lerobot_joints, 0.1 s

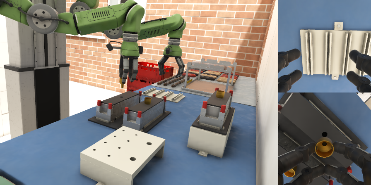R joints -43 -34 92 48 51 -136 -42, 354 54 146, 0 0 -100, -71 70 0, 20, tips 18 -18 146, 18 18 146, -18 5 142, -18 -7 142. L joints 29 -31 88 49 50 -135 22, 412 383 138, 0 0 -100, -100 -1 0, 72, tips 19 44 147, 18 -44 146, -18 -44 147, -18 44 147. Torso joints 818. Base. Camera 793 -648 325, -46 85 -27, 87 49 8
{"right_j1.pos": -42.6, "right_j2.pos": -33.7, "right_j3.pos": 92.2, "right_j4.pos": 47.9, "right_j5.pos": 50.7, "right_j6.pos": -135.5, "right_j7.pos": -42.0, "right_grip.pos": 16, "right_thumb_x.pos": 18.5, "right_thumb_y.pos": -17.6, "right_thumb_z.pos": 146.1, "right_index_x.pos": 18.4, "right_index_y.pos": 18.0, "right_index_z.pos": 146.0, "right_middle_x.pos": -18.4, "right_middle_y.pos": 5.3, "right_middle_z.pos": 142.1, "right_ring_x.pos": -18.4, "right_ring_y.pos": -6.6, "right_ring_z.pos": 142.1, "left_j1.pos": 28.9, "left_j2.pos": -30.7, "left_j3.pos": 88.0, "left_j4.pos": 49.0, "left_j5.pos": 50.0, "left_j6.pos": -135.0, "left_j7.pos": 22.1, "left_grip.pos": 57, "left_thumb_x.pos": 18.5, "left_thumb_y.pos": 43.9, "left_thumb_z.pos": 146.9, "left_index_x.pos": 18.4, "left_index_y.pos": -43.8, "left_index_z.pos": 146.4, "left_middle_x.pos": -18.4, "left_middle_y.pos": -43.9, "left_middle_z.pos": 146.6, "left_ring_x.pos": -18.4, "left_ring_y.pos": 43.8, "left_ring_z.pos": 146.5, "t1.pos": 817.7, "forward.pos": 0.0, "left.pos": 0.0, "turn_left.pos": 0.0}

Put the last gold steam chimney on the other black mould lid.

{"right_j1.pos": -42.5, "right_j2.pos": -33.8, "right_j3.pos": 91.8, "right_j4.pos": 48.3, "right_j5.pos": 50.5, "right_j6.pos": -134.9, "right_j7.pos": -42.4, "right_grip.pos": 4, "right_thumb_x.pos": 18.5, "right_thumb_y.pos": -4.6, "right_thumb_z.pos": 141.1, "right_index_x.pos": 18.4, "right_index_y.pos": -1.5, "right_index_z.pos": 138.6, "right_middle_x.pos": -18.4, "right_middle_y.pos": -1.6, "right_middle_z.pos": 137.9, "right_ring_x.pos": -18.4, "right_ring_y.pos": 0.8, "right_ring_z.pos": 138.5, "left_j1.pos": 29.0, "left_j2.pos": -30.8, "left_j3.pos": 88.1, "left_j4.pos": 49.1, "left_j5.pos": 50.0, "left_j6.pos": -135.0, "left_j7.pos": 22.0, "left_grip.pos": 57, "left_thumb_x.pos": 18.5, "left_thumb_y.pos": 43.3, "left_thumb_z.pos": 146.9, "left_index_x.pos": 18.4, "left_index_y.pos": -44.6, "left_index_z.pos": 146.4, "left_middle_x.pos": -18.4, "left_middle_y.pos": -44.5, "left_middle_z.pos": 146.5, "left_ring_x.pos": -18.4, "left_ring_y.pos": 43.4, "left_ring_z.pos": 146.5, "t1.pos": 817.7, "forward.pos": 0.1, "left.pos": 0.0, "turn_left.pos": 0.0}
